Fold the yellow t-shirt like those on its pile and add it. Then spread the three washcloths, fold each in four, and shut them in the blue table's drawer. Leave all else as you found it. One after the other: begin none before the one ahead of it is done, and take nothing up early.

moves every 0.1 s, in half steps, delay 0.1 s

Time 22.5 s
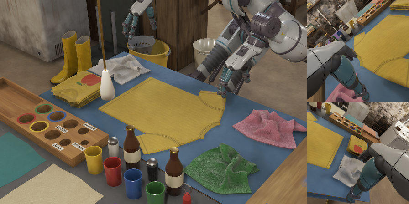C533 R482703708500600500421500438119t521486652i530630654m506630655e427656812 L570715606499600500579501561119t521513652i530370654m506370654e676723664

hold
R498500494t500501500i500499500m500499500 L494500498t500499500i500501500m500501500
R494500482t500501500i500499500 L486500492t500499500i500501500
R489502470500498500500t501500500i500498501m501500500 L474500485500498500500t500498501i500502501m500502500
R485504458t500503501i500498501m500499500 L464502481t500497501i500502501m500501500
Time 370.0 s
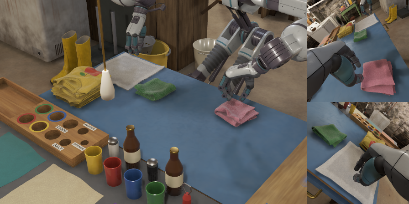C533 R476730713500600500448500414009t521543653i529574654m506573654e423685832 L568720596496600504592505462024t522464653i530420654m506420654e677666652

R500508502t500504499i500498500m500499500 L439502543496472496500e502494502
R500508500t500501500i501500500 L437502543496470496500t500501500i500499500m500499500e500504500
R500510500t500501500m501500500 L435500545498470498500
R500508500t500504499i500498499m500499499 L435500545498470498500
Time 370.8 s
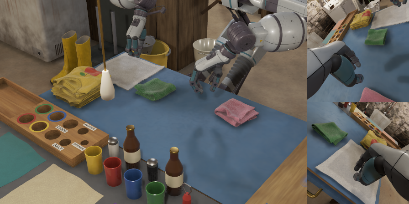C533 R476734714500600500448500414005t521547652i530572654m506572654e424688833 L541720614500600500600500503026t522465653i530419654m506419654e671679648

R498508500t500499500i499500500m500501500 L435502545498476502500
R500510502t499496501i500501500m500501500 L435502545498476502500t500501500m500499500
R500512502 L437504545498474502500
R500510500t500500501i500499500 L437502545498474502500
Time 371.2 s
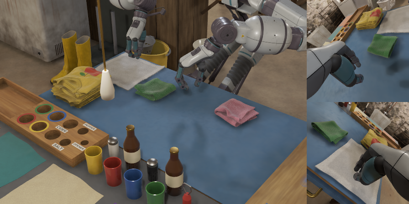C533 R476736714500600500448500414005t521546653i530571654m506572654e424689833 L527721623500600500598500522026t522465653i530419654m506418654e660694644

R500510502t501505499i500497499m500498500 L437502547498474502500
R500510502t500501500i500501500m500501500 L437504547498476502500i500499500
R498510500t500499500i500500501m500499500 L437504547498476502500
R498512500 L437504547498476502500
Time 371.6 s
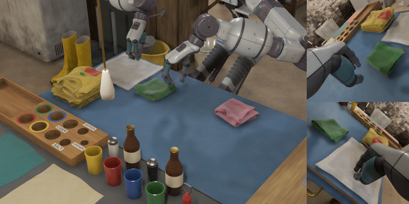C533 R476738714500600500448500414002t522548653i530571654m506571654e424690834 L513722633499600498591502540027t521466653i530419654m506418654e643708640

R500516500i500499500 L439506547500478500500
R500516500 L441508545500482500500
R500516500 L445508543500484500500
R500514500e500500500 L453508537498486500500
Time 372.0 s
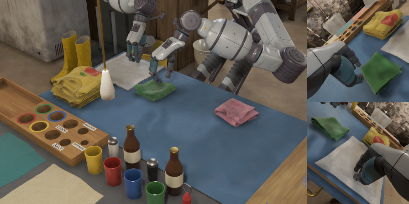C533 R476741714500600500448500414004t521546653i530570654m506570654e424692834 L501723641498600498585502553027t521466653i530418654m506418654e629715639

R500512500 L465506529498490500500e450514499
R500506500 L478504518500494500500
L492502508
hold
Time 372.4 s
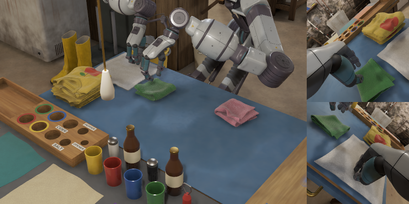C533 R475743714500600500448500414004t521546653i530570654m506570654e424692834 L493724647499600498580502560027t521466653i530418654m506418654e616719639

hold
hold
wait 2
L500502498
hold
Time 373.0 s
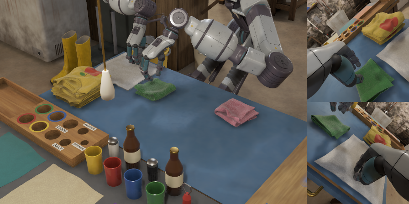C533 R476743714500600500448500414004t521546653i530570654m506570654e424692834 L493725647499600498580502560027t521466653i530418654m506418654e616719639

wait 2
R500502500
R500504500
R500506500
R500506500
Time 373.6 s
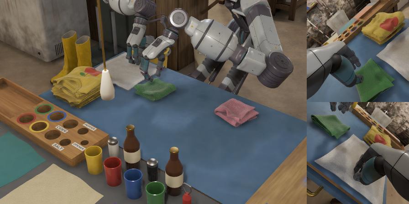C533 R476744714500600500448500414004t521546653i530570654m506570654e424693834 L493725647499600498580502560027t521466653i530418654m506418654e616719639

hold
R500504500t500499500
R500506500
Rm500500501
Ri500501501
hold
Rt501499501
Rm500501500
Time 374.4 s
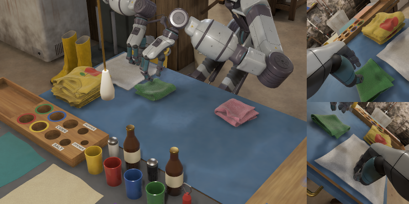C533 R476744714500600499448500414004t521546653i530570655m506570655e424693834 L493725647499600498580502560027t521466653i530418654m506418654e616719639

R500506500502500500500
hold
hold
R502506502t501498500
R504504506
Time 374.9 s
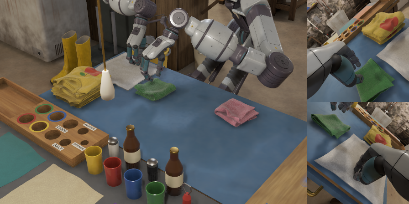C533 R476744714500600500448500414004t521546653i530570655m506571654e424693834 L493725647499600498580502560027t521466653i530418654m506418654e616719639

R508506508
R510506510i500501499
R512504512
R512504514
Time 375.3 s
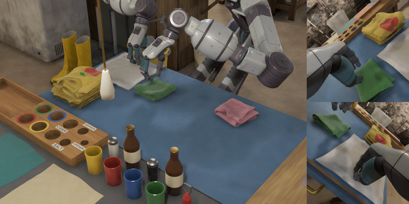C533 R477744716500600500448500415005t522546653i530571654m506571654e424693835 L493725647499600498580502560027t521466653i530418654m506418654e616719639

R512504514
R512504512t500499500i500501500
R512506512t500503499i500498499m500499499
R510504510t500507498i500496499m500497499
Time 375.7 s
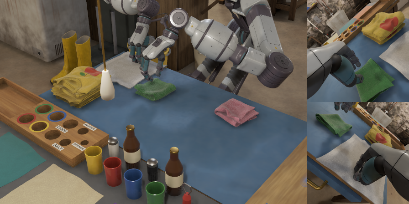C533 R480744719500600500448500414004t522547652i530572654m506571654e424694836 L493725647499600498580502560027t521466653i530418654m506418654e616719639

R506504508t501510497i500493498m500496498
Rt501510497i500493498m500496499
Rt501507498i500496499
Rt500503499m500499500
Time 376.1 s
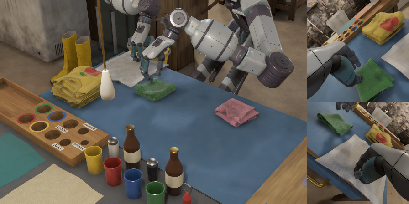C533 R480744720500600500448500414000t522554651i530567653m506567653e425694836 L493725647499600498580502560027t521466653i530418654m506418654e616719639

Rt500501500i500498500
Rt500499500i500499500m500501500
R500500500t500498501i500501500m500501501 L498500500
R500498500t500495501i500502500m500503501
R500498500t500491502i500505501m500506501 L498500502
R498494500t500493502i500503501m500504501 L496500504
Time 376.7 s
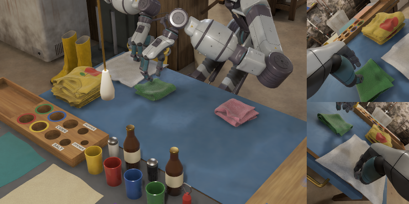C533 R481744720500600500448500414001t521548652i530570654m506570654e424694836 L493725647499600498580502560027t521466653i530418654m506418654e616720639

R496478498t500491501i500506501m500505500 L492500508
R494460498t500496501i500503501m500501501 L486500512
R488454496t500495500i500505500m500504500e496468500 L480500518500498500500
R480456494t500499500i500501500m500501500 L478500522
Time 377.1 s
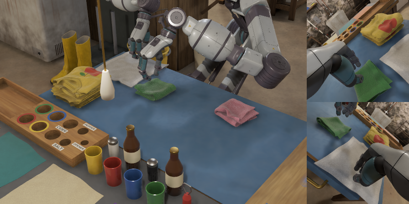C533 R480738720500600500448500414012t521541653i530574655m506574655e424691836 L490725649499600498580502560027t521466653i530418654m506418654e614720639

R466464489498500500500t500497500i500503500m500504500 L478500522500498500500
R454472487t501500500i500501500m500501500 L478502520
R442478485t500497500i500503500m500504500 L478502520500496502500
R434480483498502502500t500499500i499500500m500501500e500484518 L478500520
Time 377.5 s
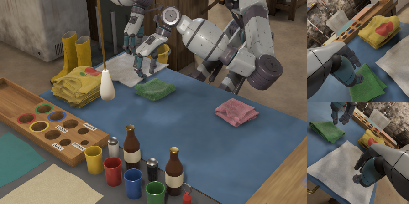C533 R472731717500600500448500414017t521539653i530577655m506576654e424687838 L485725654499600498579502561027t521466653i530418654m506418654e606722640

R426484480t500497500i500503500m500503500e500484518 L478500522500496500500
R422486478t500499500i500501500m500501500e500490516 L480502522
R421490476t500497500i500503500m500503500e502496508 L477504524498498500500
R423492476t500499500i500501500m500501500e500496508 L476502521498498500500
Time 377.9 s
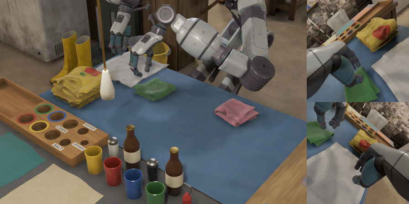C533 R454727711499600499448499415022t521537653i530579655m506579654e424683842 L480725659498600498577503564027t521466653i530418654m506418654e598724641

R428496478498502502500t500498500i500502500m500502500e500498504 L475502523500496500500
R432500478e500502498 L473504525
R439500477498502502500t500498500i500502500m500502500e500502492 L471502527
R445500477i500501500m500501500e500502488 L473502527500498500500
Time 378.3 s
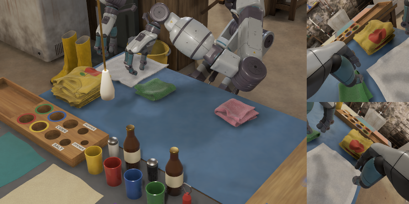C533 R439727706499600499447498415026t521535653i530581655m506581654e424683841 L474726664498600498576503565027t521466653i530418654m506418654e589726643

R456500481498502500500e500500488 L477502524
R466500485 L482500518
R480500492 L490500512
L498500504
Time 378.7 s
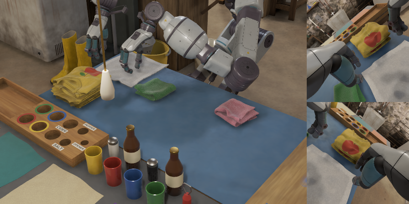C533 R431727703499600498446498416027t521534653i530582655m506582654e424683840 L470726668498600498575503566027t521466653i530418654m506418654e584726644

hold
hold
hold
R498500500 L498500500
R496500500 L496500498 B499500500
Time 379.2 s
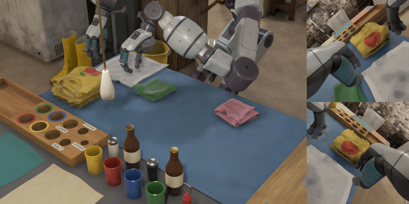C533 R431727702499600498446498416027t521534653i530582655m506582654e424683839 L470726668498600498575503566027t521466653i530418654m506418654e584726644

R496500500 L494500498 B498500501
R494500500500502500500 L494500500 B497500502
R492500500 L492500498 B496499502
R490500498 L488500496 B495499502
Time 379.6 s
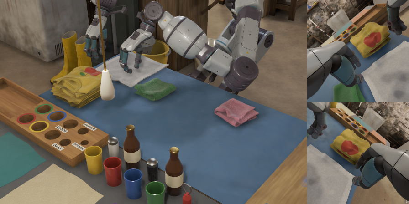C533 R431727702499600498446498416027t521534653i530582655m506582654e424683840 L470726668498600498575503566027t521466653i530418654m506418654e584726645

R486500498 L484500498 B494499502
R486500498 L484500498500502500500 B493500503
R486500498500502502500 L484500496 B492500504
R484498498 L482498494 B491499504
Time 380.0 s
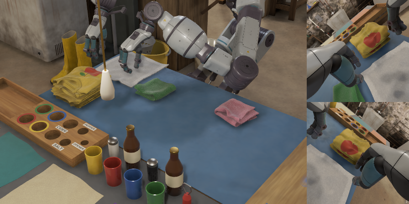C533 R431727702499600498446498416027t521534653i530582655m506582654e426684840 L470726668499600498575502566027t521466653i530418654m506418654e585726648

R480500498500502500500 L478498494500502502500 B490499504
R476500497 L474498495 B490499504
R476500495500502500500 L474500493 B489499505
R476500495 L474500493500502500500 B489498505
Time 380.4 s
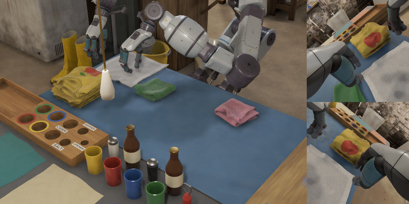C533 R431727702499600498446498416027t521534653i530582655m506582654e429684840 L470726668498600498575503566027t521466653i530418654m506418654e587726651

R476500497500502500500e500496498 L472500493 B488498505
R474500497500504500500e498490498 L470500493500502500500 B487499505
R470500495e498496496 L468500493e480492502 B486499506
R470498493e500500496 L468500491500502502500 B486498507
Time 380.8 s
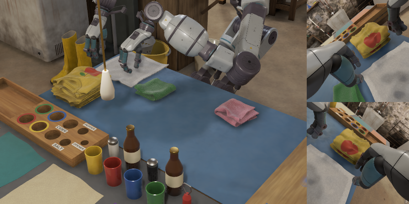C533 R431727703499600498445498416027t521534653i530582655m506582654e432683841 L470726668499600498575502566027t521466653i530418654m506418654e588725656

R470498493500502500500 L466498489498504502500 B485498507
R468502495500504500500 L466502493 B485499506
R466500495 L464500493500502500500 B484499506
R468498495498502502500 L462500489500502500500 B484498507
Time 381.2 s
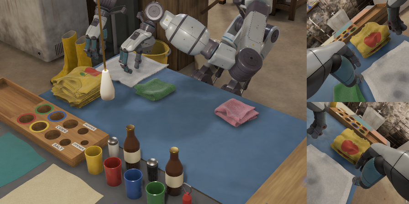C533 R431727702499600499446498416027t521534653i530582655m506582654e437683841 L470726668499600498575503566027t521466653i530418654m506418654e591723661

R466500495498504502500 L462500491500504502500 B483498508
R464500495500504500500 L462498491500504502500 B483498507
R464500493 L462500489 B483498507
R466500493500502500500 L460500491500502500500 B483498507
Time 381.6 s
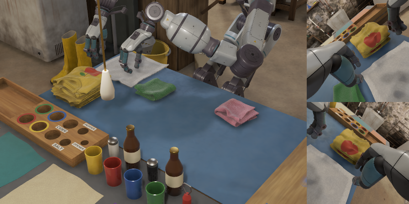C533 R431727702499600498446498416027t521534653i530582655m506582654e440683841 L470726668498600498575502566027t521466653i530418654m506418654e593722666

R464502495500504502500e500494496 L460502491498504500500 B483498508
R462500495e500492494 L460500491 B483498508
R464498495500502500500 L460500489500502502500 B483498508
R464498495498504500500 L460498489500502502500 B483498507
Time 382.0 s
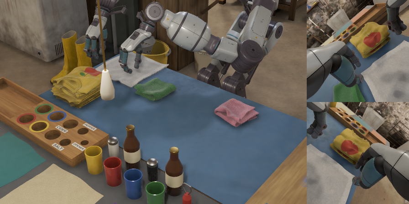C533 R431727702498600499446498416027t521534653i530582655m506582654e446683841 L470726668499600498575502566027t521466653i530418654m506418654e595720675

R464500493 L460500491500504502500 B483498507
R466500493500502500500 L462500491 B483499507
R466500495500504500500 L462500489500502500500e474484505 B483499508
R466500493 L462500489498504500500 B483498508
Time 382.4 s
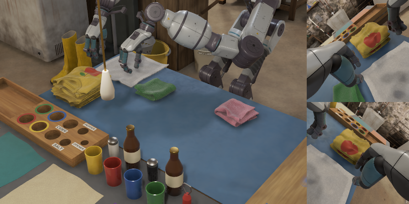C533 R431727702499600498446498416027t521534653i530582655m506582654e451683840 L470726668498600498575502566027t521466653i530418654m506418654e597717682

R466500495500502502500 L462498491 B483498507
R466500497500502502500 L462500493500502502500 B484498506
R466500495500504500500 L464500491500502502500 B485498506
R468502493e502494492 L466500491 B485498507
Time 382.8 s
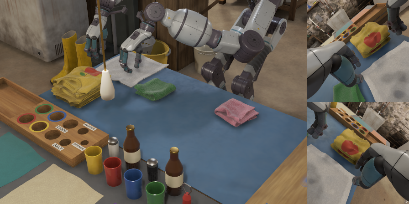C533 R431727703498600498446498416027t521534653i530582655m506582654e456683840 L470726668498600498575502566027t521466653i530418654m506418654e598715689

R470502493500502500500 L466502491498504500500 B485499507
R472498495 L468500491 B486499506
R474500495500504502500 L470498493500502502500 B487499506
R472502497 L470498491500502502500 B487498506
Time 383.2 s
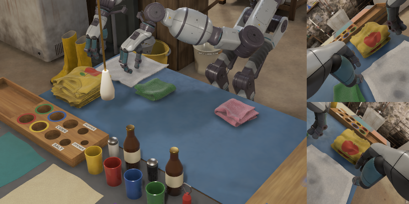C533 R432727702499600498446498416027t521534653i530582655m506582654e459682839 L470726668499600498575502566027t521466653i530418654m506418654e598713694

R474502495500502500500 L472502491 B488498505
R476500495 L474502493500502500500 B488499505
R478500498498502500500 L476500495 B489499505
R480500496 L478500494 B490499504
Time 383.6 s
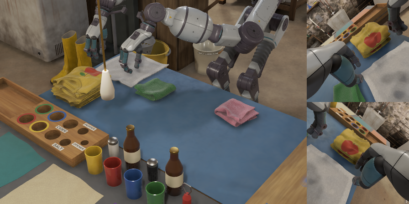C533 R431727702499600498446498416027t521534653i530582655m506582654e464683839 L470726668499600498575502566027t521466653i530418654m506418654e599710701

R480498498500502502500 L480498494498502502500 B491499504
R482500498 L480500496 B492499504
R484500498500502500500 L482500496500502500500 B493499503
R486500498 L484500496 B494500502
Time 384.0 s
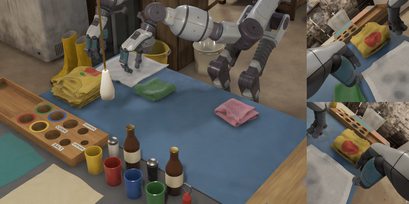C533 R432727702498600498446498416027t521534653i530582655m506582654e466683838 L471726668498600498575503566027t521466653i530418654m506418654e599708705

R488500498 L486500498 B494500502
R492500498 L490502498 B495499502
R494500498 L492500498 B496499502
R494500498 L494500498 B497500502
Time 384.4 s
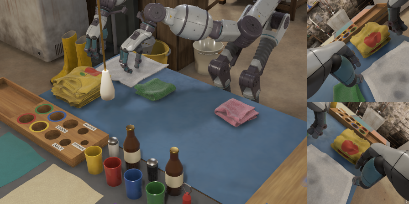C533 R432727702499600498446498416027t521534653i530582655m506582654e468683838 L470726668498600498575503566027t521466653i530418654m506418654e599707708

R496502498 L496500498
hold
hold
R498500500
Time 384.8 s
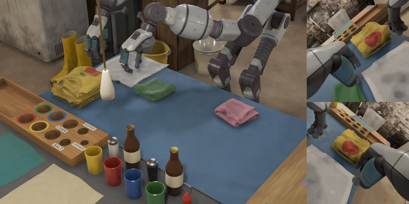C533 R432727702499600498446498416027t521534653i530582655m506582654e469683838 L471726667498600498575503567027t521466653i530418654m506418654e599707708

hold
L500500500
hold
hold
R500512498 L498512502
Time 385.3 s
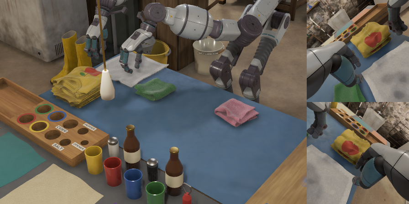C533 R432727702499600498446498416027t521534653i530582655m506582654e469683838 L471726667498600498575503567027t521466653i530418654m506418654e599707708

R498526498 L496524504
R498540498500502500500 L494536504500502500500
R498544498 L494542502
R498548498500502500500 L496546502500502500500
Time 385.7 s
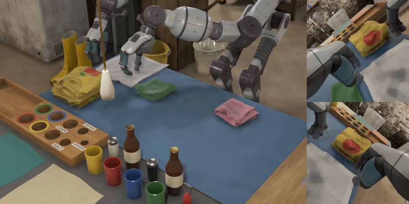C533 R431731701499600498446498416027t521534653i530582655m506582654e469685837 L470730668498600498575503566027t521466653i530418654m506418654e599709709

R496544496 L498542500
R498538498 L500536500
R500532498e502508500 L502530500
R500518500 L500518500
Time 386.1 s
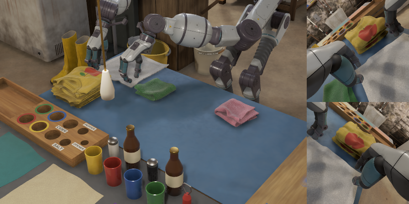C533 R431742701499600498445498416027t521534653i530582655m506582654e470690837 L469740668498600498576503565027t521466653i530418654m506418654e600714710

hold
hold
hold
hold
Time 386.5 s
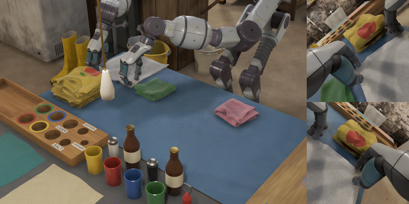C533 R431743701499600498445497416027t521534653i530582655m506582654e470690837 L469742668498600498576503565027t521466653i530418654m506418654e600714711

R500502500 L500504502
R502506502 L500506502
R502508502 L500506502
R500508502 L500506500
R500508500 L500508500
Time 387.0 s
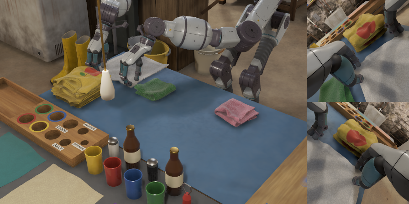C533 R431744701499600498445497416027t521534653i530582655m506582654e470690837 L469743669498600498576503566027t521466653i530418654m506418654e600715711

Rt501499500 L500510500
R500508500 L500510500i500500501
L500510500t500501501
R500510500
Lt500502501
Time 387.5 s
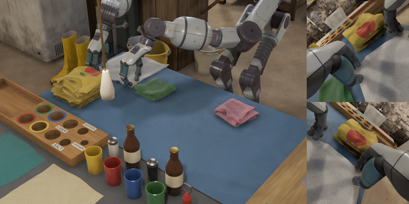C533 R431744701498600498445497416027t521535653i530582655m506582654e470691837 L469743669498600498576503565027t521465653i530418655m506418654e600715711

hold
Rt501500500i500498500m500498500 Lt500500501i500502500m500501500
R500510500t501503500m500499500 Lt500498499i500503499
Rt501510498i500493498m500497499 L502512500t501492498i500506498m500502499
R500512502t502519495i500488496m500494498 L502512500t501484496i500511497m500505499
Rt503524492i500484495m500491497 L502510500t502478494i500514496m500507498
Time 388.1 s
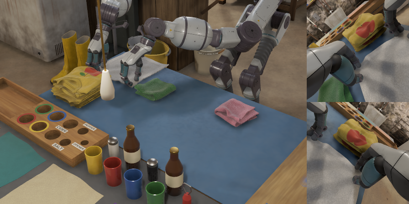C533 R432744701498600498445497416013t522543651i530575653m506579654e470691837 L470743669498600498576503565016t522458652i530424653m506420653e600716711

R500508502t502519493 Lt502479493i500513496m500507498
R502508502t501512496i500491498m500495499 L502506500t502485494i500510497m500506498
R502508502t501512496i499490497m500496499 L502506502
R502510502t501513496i499489497 L502508502t502486495i500511497m500503500
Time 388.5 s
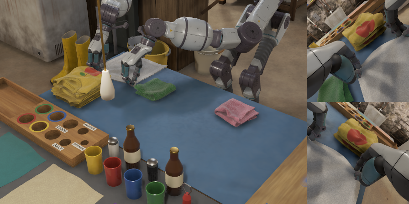C533 R432745702498600498445497416000t523552649i530572653m506572652e469691838 L470744669498600498575503566000t522449649i530429652m506428651e601716711

Rt501514495i499488496m500496499 L502508502t502486495i499512496m500502500
R500510504i500487496 L502508502t502485495i499513496m500503500
R500512504t502514494i500486495m501496499 L502510502t502484494i499514495
R500512504t502515494 Lm500503499
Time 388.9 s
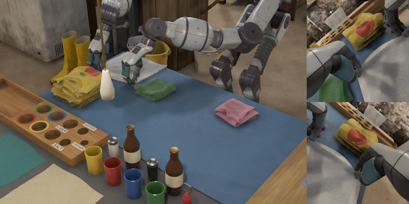C533 R432745702498600497445497416000t522552650i529572653m506570652e469691839 L471744670498600498576503565000t522448650i529428653m506430652e601717711

R502512502i500486495 L502510502t502484494i500515495m500503499
R502512502m500496499 L502510502
Ri500485495 Lt502483493i500516495m501503499
Lm501503499
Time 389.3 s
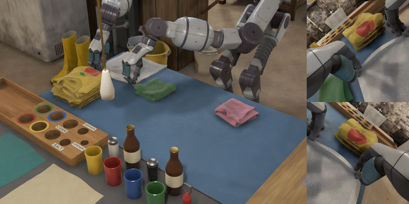C533 R432745703498600497445497416000t523552650i530572653m506569652e469691839 L471744670497600497575504566000t522448650i530429654m506431652e602717710

Rt502516494m500496499 Li499516494
Ri499485495 Lt502482493m500504499
Li499516494
Rt502517493i499484494m500495498
Li500517494
Rt502518493
R500510502 L500508500t503481492
R502498502500500502500 L502496502500500500500m500504498
R502484504498500504500 L504482504496500502500
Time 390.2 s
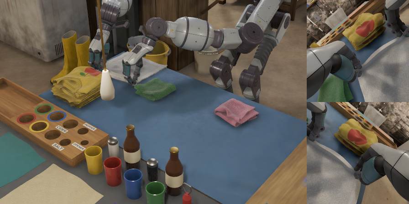C533 R433744703498600497445497416000t522552650i530571654m506568652e469691840 L471743670498600497575503566000t522448651i531430654m506432652e602717710

R506468508496500506500i500483494 L506466510494502504500
R512456514492500508500 L512458514492502508500i498517493
R518454520490500510500m501495499 L518456518490500510500
R521458524490500510500t502518492 L522458522490500510500
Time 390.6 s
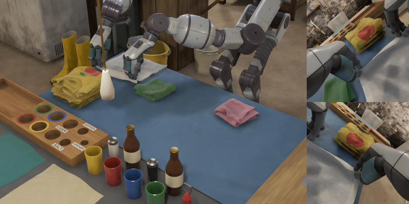C533 R434737705493599493446490417000t522552651i531570654m506568652e467689847 L473736672493599492576510565000t522448651i530430654m506432652e607718708

R525462527490500510500e489490550 L523462527490500510500
R527466531490500510500t502519492i498483493e491492556 L529468529490500510500
R529472533488500510500m500495497e493498558 L531472533490500510500
R531476537488500510500e495502556 L533476535490500510500
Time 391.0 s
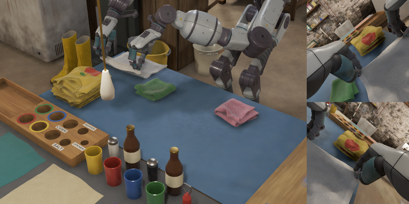C533 R439729711485598484447479418000t522552651i531570654m506567653e464688858 L478728678486598484574522563000t522448651i530430654m506433652e615722705

R533488539490500510500e495504556 L535488539490500508500
R535496539490500510500 L537492539490500510500e542522491
R535504541490500510500 L537502539490500510500e544524493
R535504541490500510500 L537504537488500510500
